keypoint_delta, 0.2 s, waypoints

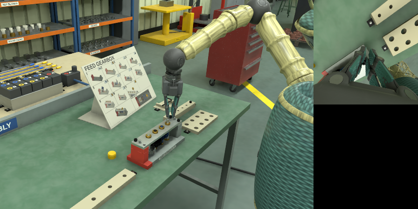R 84 593 1164, 0 100 0, 100 0 5, 11. Base. Camera 1527, 2 44 90, 100 -4 0

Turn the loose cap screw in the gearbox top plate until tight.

R497500499493500492508500506 B500500500
